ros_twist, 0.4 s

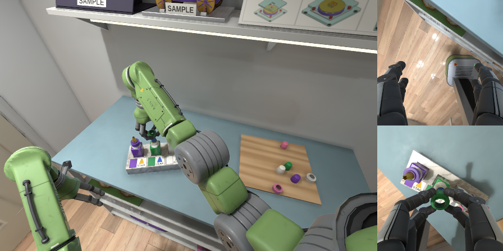R 587 57 179, 0 0 -100, 48 -88 0, 13, tips 18 -15 146, 18 14 145, -18 15 145, -18 -15 145. L 395 335 74, 0 0 -100, 0 -100 0, 126, tips 18 74 147, 18 -74 147, -18 -74 147, -18 74 147. Base. Head -10 45. Camera 114 -12 678, 70 -12 -71, -17 -99 0

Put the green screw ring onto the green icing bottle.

right_twist: {linear: {x: -0.001, y: -0.001, z: -0.073}, angular: {x: 0.00, y: 0.00, z: 0.00}}
right_gripper: {position: 0.000}
right_thumb: {thumb_x: 0.000, thumb_y: 0.000, thumb_z: 0.000}
right_index: {index_x: 0.000, index_y: 0.000, index_z: 0.000}
right_middle: {middle_x: 0.000, middle_y: 0.000, middle_z: 0.000}
right_ring: {ring_x: 0.000, ring_y: 0.000, ring_z: 0.000}
left_twist: {linear: {x: 0.000, y: 0.000, z: 0.000}, angular: {x: 0.00, y: 0.00, z: 0.00}}
left_gripper: {position: 0.126}
left_thumb: {thumb_x: 0.000, thumb_y: 0.000, thumb_z: 0.000}
left_index: {index_x: 0.000, index_y: 0.000, index_z: 0.000}
left_middle: {middle_x: 0.000, middle_y: 0.000, middle_z: 0.000}
left_ring: {ring_x: 0.000, ring_y: 0.000, ring_z: 0.000}
cmd_vel: {linear: {x: 0.000, y: 0.000}, angular: {z: 0.000}}
head: {pan: 0.00, tilt: 0.00}
